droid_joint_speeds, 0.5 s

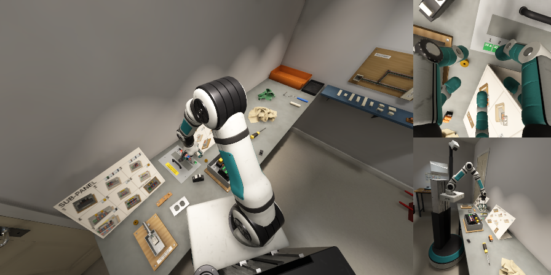R joints -21 32 117 -13 30 37, 507 143 149, 6 -9 -99, 99 -8 7, 68, tips 0 -42 146, 40 -13 147, 25 34 146, -25 34 147, -39 -13 146. Torso joints 830. Base. Camera 17 170 921, 62 -15 -77, -23 -97 0

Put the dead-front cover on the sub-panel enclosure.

[-0.17, 0.11, -0.19, -0.10, 0.11, -1.45, 0.57, 0.000, 0.000, 0.000, 0.000, 0.000, 0.000, 0.000, 0.000, 0.000, 0.000, 0.000, 0.000, 0.000, 0.000, 0.000, 0.000, 0.000, 0.000, 0.000]
